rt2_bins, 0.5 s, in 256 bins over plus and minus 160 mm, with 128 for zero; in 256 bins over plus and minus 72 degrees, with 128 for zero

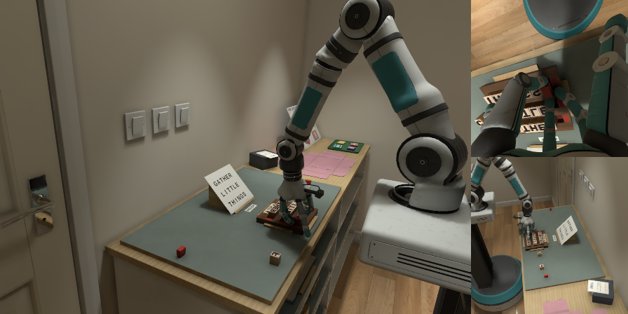R 391 -134 58, -14 -9 -99, 94 30 -16, 22, tips 0 -19 147, 109 -36 133, 10 14 146, -11 17 147, -105 -35 135. Base. Camera 131 809 566, 45 -84 -30, -88 -47 3

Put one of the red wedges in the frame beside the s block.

0 126 128 122 128 116 128 244 128 128 128 128 128 128 128 128 128 128 128 128 128 128 128 128 128 128
